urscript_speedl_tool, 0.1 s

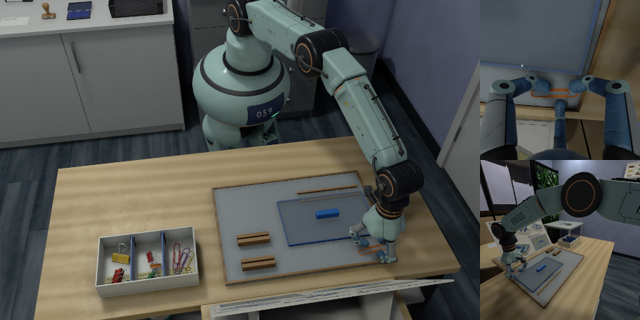R 328 976 648, 0 100 0, 97 0 -26, 31, tips 0 -24 132, 20 12 132, -20 12 132. Base. Camera 982, 0 72 70, 100 1 0

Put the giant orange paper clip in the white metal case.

speedl(in_tool([0.000, 0.000, 0.000, 0.00, 0.00, 0.00]), a=5)
rq_move(237)
set_thumb([0.000, 0.030, 0.000])
set_index([-0.031, -0.016, -0.003])
set_middle([0.031, -0.016, -0.003])
set_base([0.000, 0.000, 0.00])
